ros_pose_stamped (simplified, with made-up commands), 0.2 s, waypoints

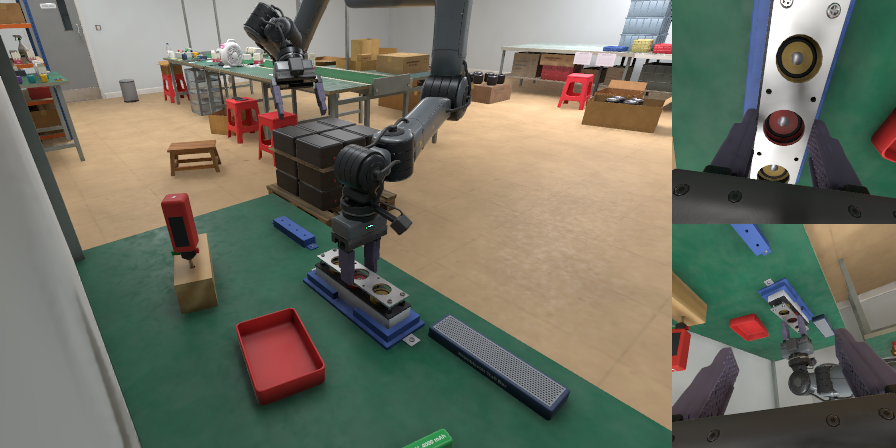R 303 53 312, 11 64 -76, -98 17 0, 94. L 357 411 78, 0 0 -100, 98 18 0, 49. Base. Camera 686 949 515, -41 -78 -47, -88 47 -2
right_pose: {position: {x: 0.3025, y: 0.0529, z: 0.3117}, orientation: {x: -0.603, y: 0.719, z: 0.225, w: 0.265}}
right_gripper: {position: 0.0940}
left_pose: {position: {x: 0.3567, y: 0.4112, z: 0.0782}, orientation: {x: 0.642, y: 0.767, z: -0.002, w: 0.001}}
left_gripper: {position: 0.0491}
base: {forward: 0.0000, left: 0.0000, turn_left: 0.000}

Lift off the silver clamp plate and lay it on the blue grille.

left_pose: {position: {x: 0.3557, y: 0.4144, z: 0.0947}, orientation: {x: 0.647, y: 0.763, z: -0.002, w: 0.001}}
left_gripper: {position: 0.0393}
base: {forward: 0.0000, left: 0.0001, turn_left: 0.000}
